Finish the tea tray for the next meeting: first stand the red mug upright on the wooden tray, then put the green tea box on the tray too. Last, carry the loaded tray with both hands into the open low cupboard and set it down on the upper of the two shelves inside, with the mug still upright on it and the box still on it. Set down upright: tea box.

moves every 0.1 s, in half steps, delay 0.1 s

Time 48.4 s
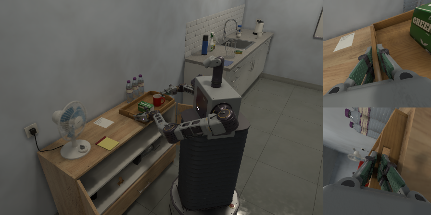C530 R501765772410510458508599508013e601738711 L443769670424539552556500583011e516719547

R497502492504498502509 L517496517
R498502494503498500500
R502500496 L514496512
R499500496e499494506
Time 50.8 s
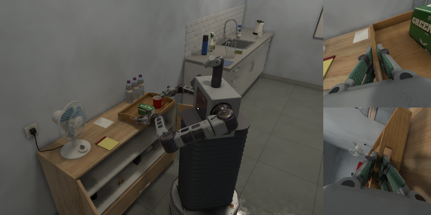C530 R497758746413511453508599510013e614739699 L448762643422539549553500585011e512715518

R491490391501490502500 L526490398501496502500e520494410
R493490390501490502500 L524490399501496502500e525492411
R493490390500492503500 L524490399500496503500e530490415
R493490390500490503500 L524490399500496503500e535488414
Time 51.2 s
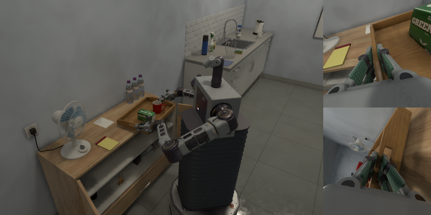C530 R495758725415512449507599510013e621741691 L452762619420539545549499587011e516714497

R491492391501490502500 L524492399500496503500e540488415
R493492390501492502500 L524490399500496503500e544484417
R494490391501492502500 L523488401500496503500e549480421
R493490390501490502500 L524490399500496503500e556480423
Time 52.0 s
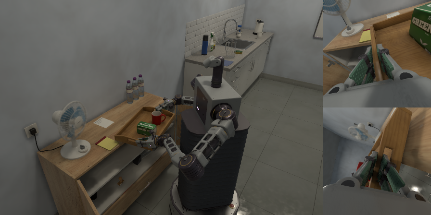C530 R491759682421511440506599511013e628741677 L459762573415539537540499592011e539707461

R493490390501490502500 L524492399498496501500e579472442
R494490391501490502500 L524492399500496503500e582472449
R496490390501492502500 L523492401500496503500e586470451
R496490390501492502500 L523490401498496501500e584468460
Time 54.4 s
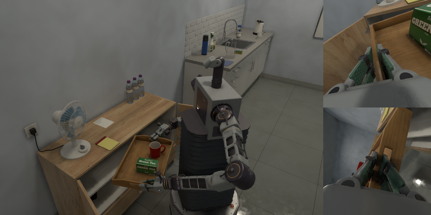C530 R484777607432511427504599512012e620751666 L471781495411539523524499597011e588695439

R502532496e497542502 L503530510e498540501
R502542496e494546499 L503538510e496546501
R502544496e493546497 L500540510e494546502
R500540497e494544499 L500536510e496544501
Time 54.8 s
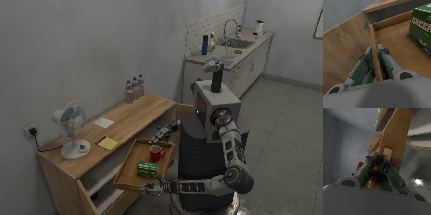C530 R484786607432511427504599512012e620759666 L471790495411539523524499597011e588702439

R499534496e494544502 L501532509e498542501
R500532497e495544503 L503530510e498540501
R502534496e497544502 L501530512e497542500
R502532496e497544502 L501528512e500542500
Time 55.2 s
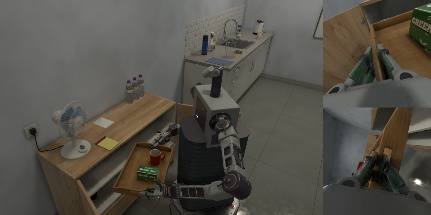C530 R484796607432511427504599512012e619768665 L471799495411539523524499597011e587711439

R502532496e497544502 L503530510e500542500
R500532497e495544503 L503530510e500542500
R500534497e494544502 L500530510e497542500
R499534496e496544501 L500532510e497542500
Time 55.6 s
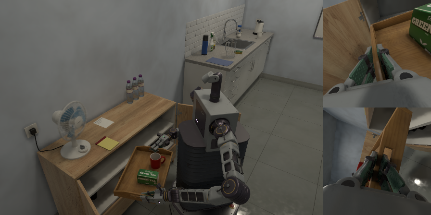C530 R484805607432511427504599512012e620777665 L471808495411539523524499597011e587720439

R501534494e496544501 L500532510e497542500
R502532496e497544502 L503530510e500540500
R502532496e497544502 L503530510e500540500
R500532497e495544503 L503528510e500540500
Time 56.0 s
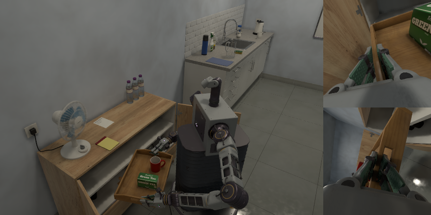C530 R484812607432511428504599512012e620786665 L471816495411539523524499597011e587729439

R499526496e496542505 L500522510e502538499
R499512496e496534505 L500510510e503528498
R502500496e498518504
Re497504502
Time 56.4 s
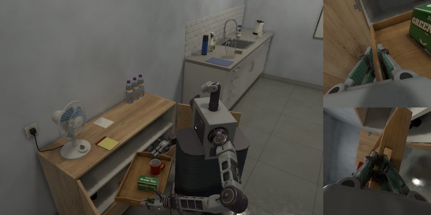C530 R484819607432511427504599512012e620794666 L471823495411539523524498597011e588737439

L501490512497504502500
L500492510
hold
R499494498 L499490513
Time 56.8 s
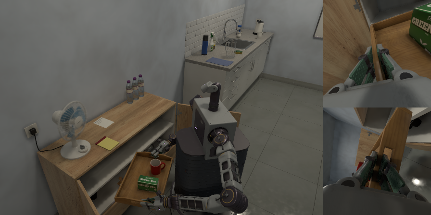C530 R484819607432511428504599512012e620794666 L471823495411539523524499597011e588737439

R496494508501500502500 L492490523
R491494521501502502500 L482492537497506502500
R486496539 L471492555497508502500
R479496554500504503500 L459492571497510502500
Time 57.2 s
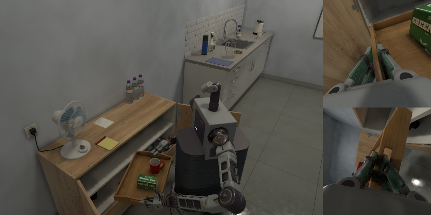C530 R483819611431511428504599512012e619794667 L469823499411539523525499597011e586738439

R474496567500506503500 L448492586497512502500
R468496576501508502500 L442494598500514503500e416528523
R467496582501508502500 L440492602500514503500e408522529
R467496582501506502500 L441490603497512502500
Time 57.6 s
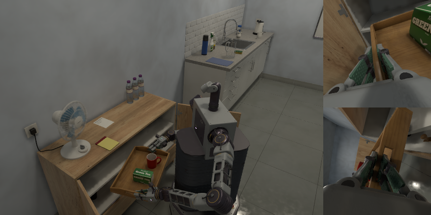C530 R477820627428511432504599511012e618795669 L457824515412539528530499595011e572744443

R469494581501508502500 L442490602497512502500
R469494581501508502500 L441490603500514503500e412520545
R466492580501506502500 L441488603500514503500e413514550
R465494579500506500500 L441490603498512501500e414512556
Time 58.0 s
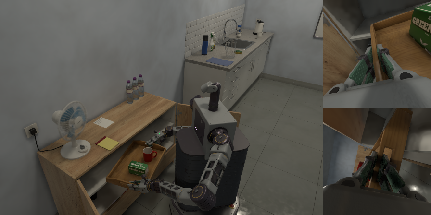C530 R472820643424511436505599511012e614796673 L446824532414539532535499594011e554748451

R468494579501508502500 L442490605500512503500e419514562
R468496579501508502500 L444492604500514503500e424514566
R467496578503506500500 L444492604500512503500e428514571
R466494576503506500500 L444492604500512503500e431512576
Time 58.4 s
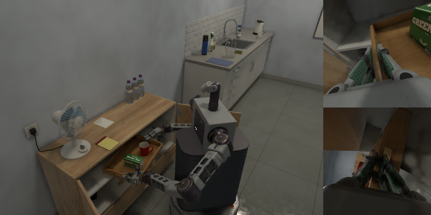C530 R465821663420510441506599510012e608798677 L431825554416539538541499591011e537751464

R467496578503508500500 L445492605500512503500e434514583
R467494578501508502500 L445490605500512503500e439512587
R467494578501506502500 L445490605500512503500e444514594
R466494576501506502500 L445490605500512503500e451512596
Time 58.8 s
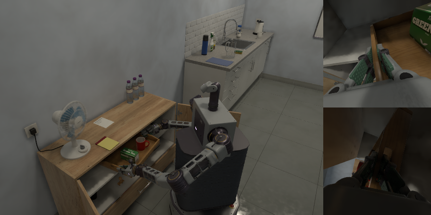C530 R459822679417511446506599510012e601799682 L419826572418539542546499589011e523754480

R466494576503508500500 L446492607500512503500e456514604
R467494575503508500500 L449492605500512503500e464514609
R468490569501506502500 L453488600500512503500e473514607
R470492565501506502500 L456490593500512503500e483520610
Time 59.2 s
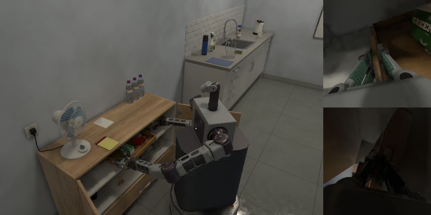C530 R452823698413511451507599509012e594800687 L405826594421539548552499586011e515756501

R474498553503506500500 L463498583501510504500e496532608
R477506543503504500500 L471504570501508504500
R484512526 L486512549500506503500
R493516510 L499516530
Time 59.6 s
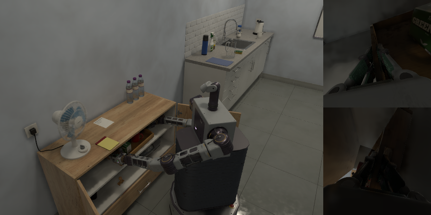C530 R447826710411511455507599509013e586800690 L395829609424539551556500583011e513761523

R496516498 L507516517
R498512494 L510512510
R497506492 L511512509
hold
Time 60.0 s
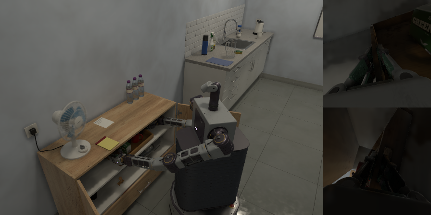C530 R447829711411510455507599509013e583801690 L395832610423538552556500583010e517767532

hold
L511510509
R497502492 L510500510
R497500492502500499511 L511494509500502500529
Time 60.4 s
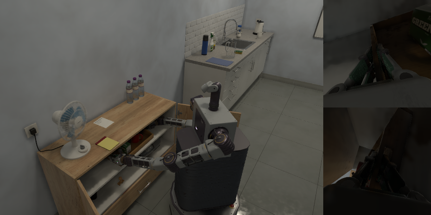C530 R447829711411510455507599509013e582801690 L395832610424539552556500583011e517768533

hold
hold
L504494502
R503504498
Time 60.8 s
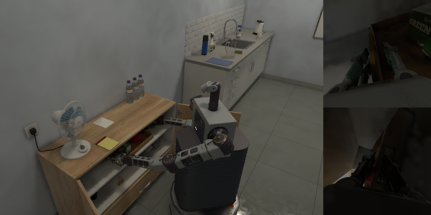C530 R446829711411511455507599510022e583801690 L396832611424539552557500582040e516767531

hold
R504504499 L503492498
R516502506500502500500 L508482497
R531500512500504500500 L516478491
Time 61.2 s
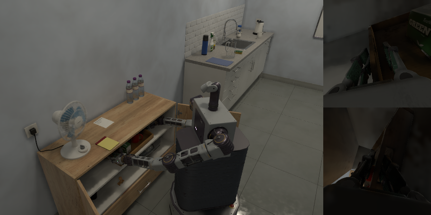C530 R446829711411511455507599510022e583801690 L396831611424539553557500582040e516766531

R545498522500508500500 L528474480
R555496522 L539472472
R570494509501500502500 L546470468499500498500e485448427
R581490489501494502500 L548470468e488446435
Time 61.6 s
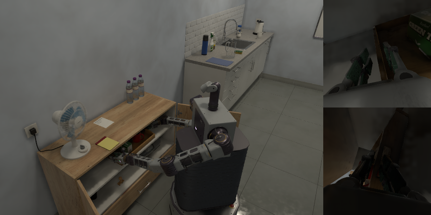C530 R456829715410511459508599510024e590801688 L402826607424539552557500582040e513760518

R586490466500492500500 L548470468499502498500e496452439
R588490448498494501500 L550472467499502498500e499460444
R589492439 L552474463498500497500e504464443
R585494437e576478451 L555480461e510470441
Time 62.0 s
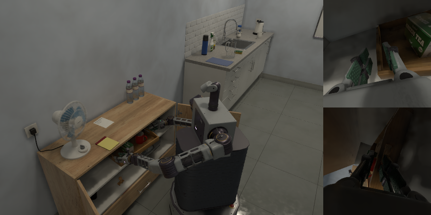C530 R473827707411511456507599510024e604798682 L413821600425540552557500582040e511749503

R585492437 L557484460499502498500
R585492440 L557488462499502498500
R581492445 L552492466498502497500
R573492451 L544492472
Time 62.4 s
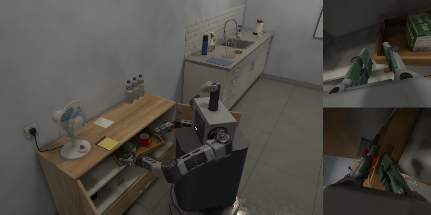C530 R488826695411512456508599511025e621792669 L423819592426542552557500582040e514743490

R555496463 L529494482
R533498477 L516498488
R515500490 L508496494
L503496498
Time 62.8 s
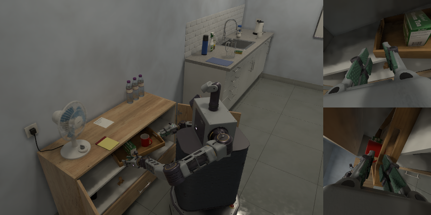C530 R500826687411511455507599510024e629787660 L430818587426543552557500582040e517742484

L501496502500500500500
hold
L502496499
hold
R502496499
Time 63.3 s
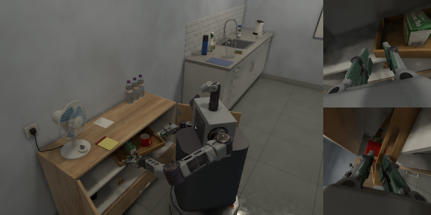C530 R501826687411511455507599510024e629787659 L430818587426544552557500582040e517741484

R502496503500502500526 L496498501499502498516
R504496509500504500500 L488500504499508498500
R507496520500510500500 L473500507498518497500
R509494530497516500500 L458504510497526495500
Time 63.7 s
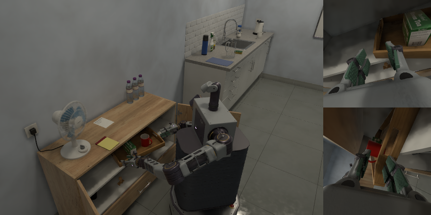C530 R501826688410511457507599510049e629787659 L428819588429545554561500579056e516741485

R510492535497520500500 L450502513494530495500
R510494535499520498500 L450506513494532495500
R509494530500516500500 L458502510494528495500
R507494520500510500500 L472502505497518495500
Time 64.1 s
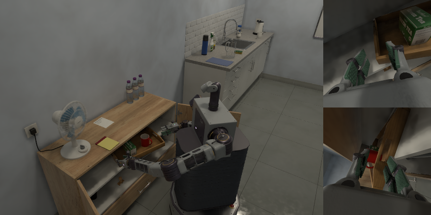C530 R503825696406512469510599508050e631786654 L417820591444550566577500564056e513741491

R503496510500506500500 L485498503499510498500
R502496503
hold
hold
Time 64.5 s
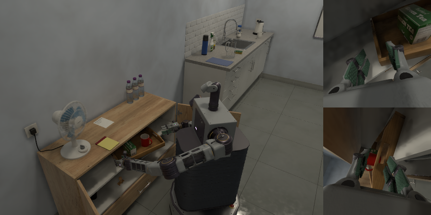C530 R504825698404512473510599507050e631786652 L415821592450552570581499559056e512743496

hold
hold
hold
R500498500
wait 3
R487502499500500500474 L493498510501500502494
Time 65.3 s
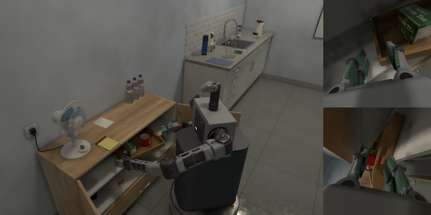C530 R503825698404512473510599507050e631786652 L415821592450551569581500559056e512742496

R472508498 L484502526
R462510495e479518522 L474510543502500503500
R458510493 L467516550505500504500
R457506491500500500500 L467522550
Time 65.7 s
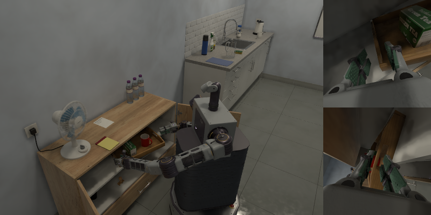C530 R498827698404511473510599507024e628789655 L411822597449550570581500559050e511746502

R457502488 L470522544502498503500
R460502485 L472522540
R461502486 L474524536
R466500490 L479520529501500502500
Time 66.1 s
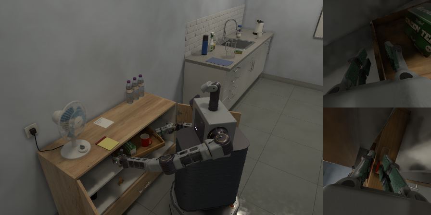C530 R489829695404511473510599507024e623793658 L404828607448548571581500559050e511756519

R473500490 L486514522
R485498493 L493506510
L500500503
hold
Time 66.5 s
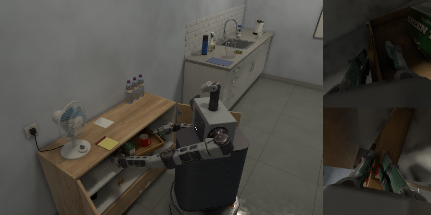C530 R483829694404511473510599507023e619795659 L400831612448547572581500558050e513760534

R499498498500500500477 L503496498500498500460
L502496499500498500460
L502496499500500500460
L503496500500500500461
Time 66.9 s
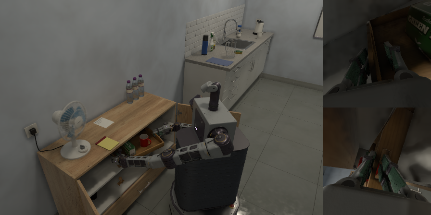C530 R482829694405511472510599507015e619795660 L400832612448547571580500559038e513760534

hold
hold
R500500497 L513496511
hold
hold
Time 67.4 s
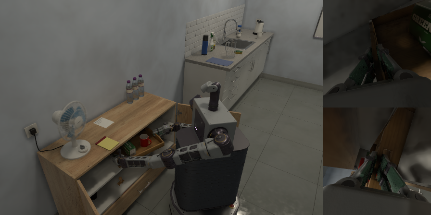C530 R482829694404511473509599506013e619795659 L399832611446547570579500561011e513760534

R498490497 L506488505
R494480499 L500478500
R484468502503496500500 L497468495501500502500
R470462506503492500500 L493460490501496502500
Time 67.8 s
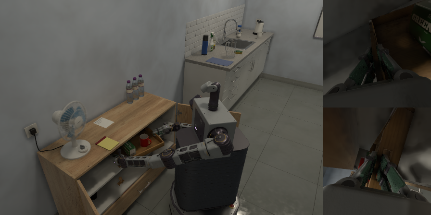C530 R482828694404512473510599506013e620795660 L399831611447548570580500560011e513760534

R444470515503486500500e456514576 L488466479501490502500
R420482522503480500500e423522596 L485480472501482502500
R404492527504476502500e397524600 L482490468501478502500
R398492526503476500500e384516592 L484492470500478500500
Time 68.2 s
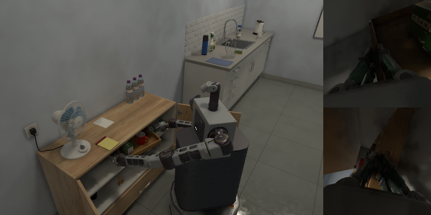C530 R470824698408511463510599507013e611798674 L395826607441547565574500567011e511756527

R400490525503478500500e380508580 L485490472500478500500
R410490522503480500500e386502564 L487492478500480500500
R433500516503486500500e407500542 L493500483498486501500
R454508511504490502500e430498525 L496508488500490503500
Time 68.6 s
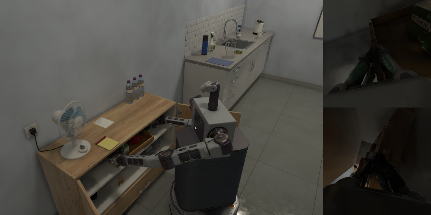C530 R449824704416511447508599508013e587800691 L391827601431548554561499579011e510753525

R476514505 L500512493
R493512500 L502512496
R500510500503502500500 L503508498
R502508499 L505506497
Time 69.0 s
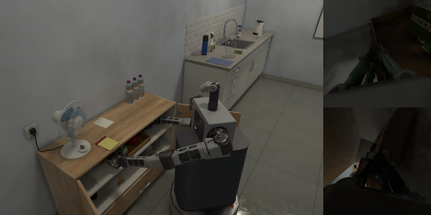C530 R442828705419511443507599509013e577800694 L390831600428547551557499582011e511757528

L505500497498500501500
R502500499 L505500497
hold
hold
R502498499 L505498497
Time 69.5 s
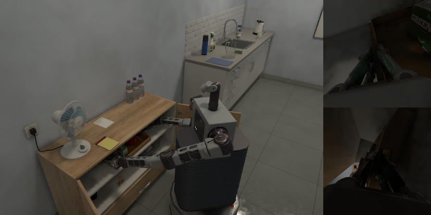C530 R442829705418510443507599509013e576800694 L390832600428547551557499582011e512758530

R502496499503500500510 L505494497
R502496499503500500508
hold
hold
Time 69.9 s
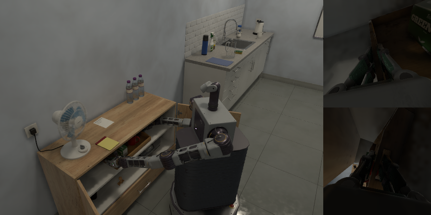C530 R442829705418511443507599509022e576800694 L390832600428547551557499582011e512758530

R506496501
R516494508500502500500
R528492519500504500500 L503496498498502501529
R541492527500506500500
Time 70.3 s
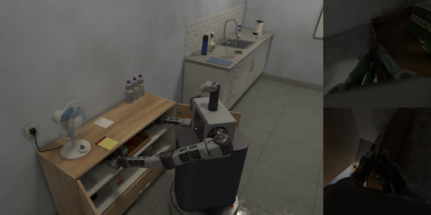C530 R444829706418511444507599510021e578800694 L390832600428547551557500582011e512758530

R551490530500508500500
R561490520500504500500 L504498499500500500500
R571488506500498500500 L504494499
R581482479498494501500 L511484495
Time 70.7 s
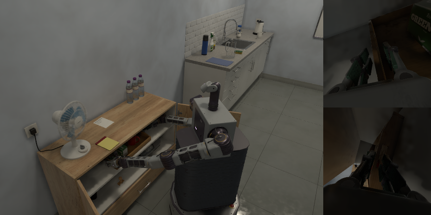C530 R456827712416512447508599510021e587799693 L390832600428547551558500582040e512758530

R585476454498492501500e575486481 L520472486
R576472448 L530468476
R564474452501496502500 L539472472
R561474454 L545474470
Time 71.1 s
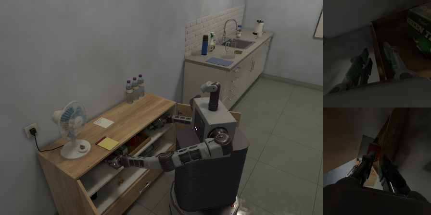C530 R471823704418512445508599510021e603796688 L393828597428547551557500582040e509752520

R569474449498498501500 L552470466e499450430
R577474443 L560466460
R583480441 L570468453
R578488444 L575476450
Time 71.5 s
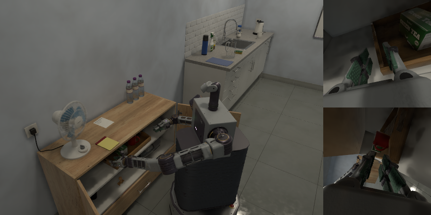C530 R487818692418512444508599510021e618791679 L406821589427547550557500582040e509742503

R560494457 L575482450501502502500
R539496472 L568488454502502503500
R520498486 L552494466
L533494477
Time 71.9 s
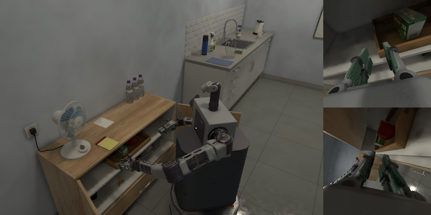C530 R498817684418512444507599510021e629786668 L421818578427546551557500582040e516737485

L516496491
hold
hold
hold
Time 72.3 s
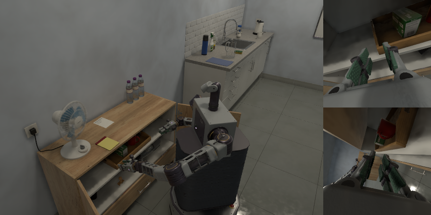C530 R498817684418512443507599510021e629786668 L424818576427546551558500582040e518738480

hold
hold
hold
L502496499
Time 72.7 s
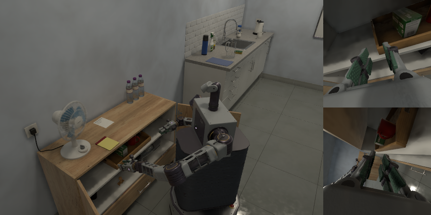C530 R498817684418512443507599510021e629786668 L424818576427546551558500582040e518738480

hold
hold
